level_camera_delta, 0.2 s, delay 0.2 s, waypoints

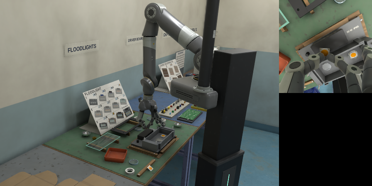R 71 712 1568, -1 100 0, 89 1 46, 5, tips 0 -15 176, 30 99 175, 0 13 178, -30 106 171. Base. Camera 830, 1 31 95, 100 -4 0

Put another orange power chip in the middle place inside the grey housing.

R557507479501576499495t500510496i500500500m500486494r500502499 B499500500
